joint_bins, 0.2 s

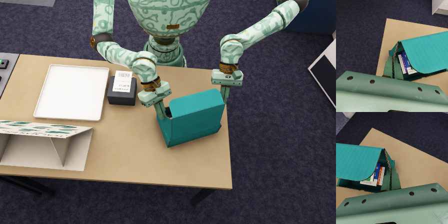R joints 36 17 -30 100 53 -97 35, 576 -130 938, 56 22 -80, 45 -89 7, 2. L joints 86 35 -103 105 60 -72 89, 553 121 940, 58 -11 -81, -29 -95 -8, 2. Torso joints 363. Base. Camera 971 -242 1745, -44 15 -88, 20 98 6

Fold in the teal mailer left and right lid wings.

111 112 125 140 78 129 179 1 115 110 134 129 119 80 207 0 128 128 128 128
